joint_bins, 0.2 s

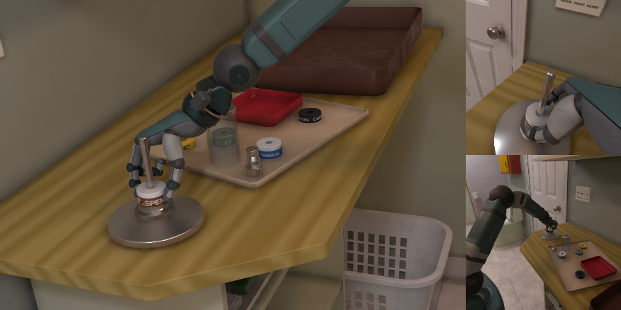R joints -15 36 90 8 42, 721 218 58, 14 46 -88, 96 -29 0, 26, tips 15 17 124, 15 72 125, 6 44 71. Torso joints 530. Base. Camera 374 1159 565, 20 -89 -42, -98 -17 -10

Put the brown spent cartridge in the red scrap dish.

128 125 127 132 128 30 128 130 128 128 128 128 128 128 126 128 128 128 128
